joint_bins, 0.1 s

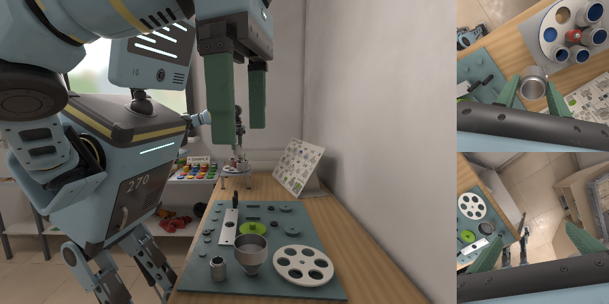R joints 155 34 -105 53 111 -114 20, 569 -348 494, 0 0 -100, 0 -100 0, 110. L joints 112 121 -73 110 -83 101 -34, 211 632 266, 0 -1 -100, 41 91 -1, 46. Torso joints 401. Base. Camera 645 -591 517, -36 91 -21, 93 36 -4

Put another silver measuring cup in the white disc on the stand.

128 128 128 128 128 128 128 255 127 133 120 121 126 121 119 81 128 128 128 128
